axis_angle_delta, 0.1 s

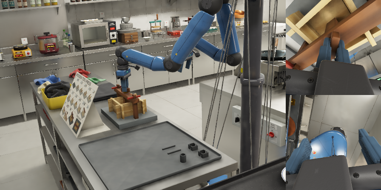R 324 -302 200, 24 -8 -97, -32 -95 0, 94. L 593 120 177, -1 0 -100, -7 -100 0, 14. Base. Camera -110 1787 719, 32 -90 -31, -95 -31 -7

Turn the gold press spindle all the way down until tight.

right position: 0.0 0.0 0.0
left position: 0.0 0.1 -0.1; rotation: 0.00 0.00 -1.00 15.5; gripper: 1.1
base: 0.0 0.0 0.0
